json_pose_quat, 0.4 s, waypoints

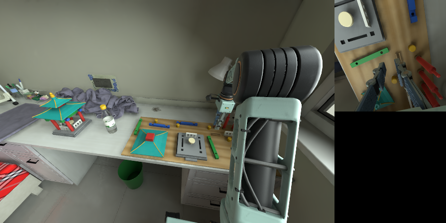R 539 -71 127, -1 0 -100, 100 1 -1, 25. Base. Camera 6 148 589, 79 12 -59, 15 -99 0
{"arm": {"position": [0.539, -0.071, 0.127], "rotation": [0.004, -0.704, -0.710, 0.003], "gripper": 0.025}, "base": [0.000, 0.000, 0.000]}

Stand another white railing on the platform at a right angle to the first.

{"arm": {"position": [0.568, -0.180, 0.095], "rotation": [0.003, -0.701, -0.713, 0.000]}}
